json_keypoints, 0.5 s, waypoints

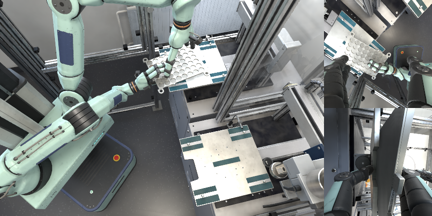R 296 606 0, 54 83 16, -9 -13 99, 20, tips 0 -22 176, 15 20 178, -15 20 178. L 389 555 220, 0 0 -100, 0 -100 0, 152, tips 0 92 177, 15 -91 178, -15 -91 178. Camera 651 44 913, -25 36 -90, 84 54 -2
{"right": {"points": [231.4, 506.6, -18.5, 297.6, 608.7, -19.2, 294.1, 603.5, 20.0], "thumb": [0.0, -22.1, 176.4], "index": [15.2, 20.0, 177.8], "middle": [-15.2, 20.2, 178.3]}, "left": {"points": [389.1, 554.7, 339.6, 389.1, 468.5, 219.7, 389.0, 640.8, 219.6], "thumb": [0.0, 92.0, 176.6], "index": [15.2, -90.6, 178.0], "middle": [-15.2, -90.6, 178.0]}}

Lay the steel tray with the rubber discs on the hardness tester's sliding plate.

{"right": {"points": [231.5, 506.6, -18.4, 296.8, 607.5, -10.2, 294.9, 604.7, 11.2], "thumb": [0.0, -12.8, 176.4], "index": [15.2, 11.6, 177.9], "middle": [-15.2, 9.2, 178.4]}}
